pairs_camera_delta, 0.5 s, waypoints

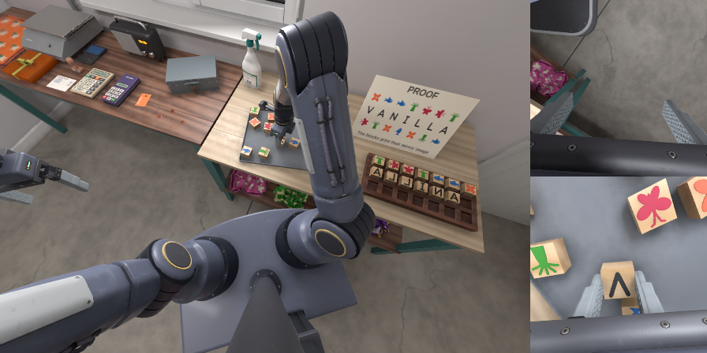R 65 -155 806, 0 41 91, 47 -80 36, 36. L -478 36 438, 0 41 91, -97 23 -10, 110. Base. Head -14 66. Camera 709, 0 -41 -91

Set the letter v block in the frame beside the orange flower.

R: position x=+28 y=-9 z=-50 grip=-7 | L: position x=+1 y=+0 z=-1 rotation rx=+0.1 ry=+0.0 rz=+0.0 | base forward=+0 left=+0 turn_left=+0.0
